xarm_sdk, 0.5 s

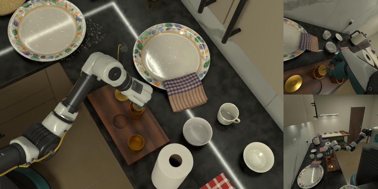R 580 -426 171, 0 1 -100, 29 -96 0, 0, tips 15 36 124, 16 59 126, 7 44 63, -10 42 56, -22 41 51. Camera 74 -640 1404, 39 16 -91, 51 -86 6
arm.set_servo_cartesian([580.2, -426.4, 170.9, -179.8, -0.3, 16.6])
arm.set_gripper_position(1)
arm.move_thumb(15.4, 36.3, 124.2)
arm.move_index(16.4, 58.7, 125.5)
arm.move_middle(6.6, 44.0, 63.3)
arm.move_ring(-9.9, 41.9, 56.4)
arm.move_little(-22.0, 41.3, 51.4)

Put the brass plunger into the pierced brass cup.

arm.set_servo_cartesian([582.0, -420.4, 166.8, -179.7, -0.2, 16.1])
arm.set_gripper_position(0)
arm.move_thumb(17.1, 48.1, 120.2)
arm.move_index(18.0, 46.8, 121.5)
arm.move_middle(6.6, 44.9, 62.8)
arm.move_ring(-9.9, 43.4, 55.7)
arm.move_little(-21.9, 42.0, 50.7)
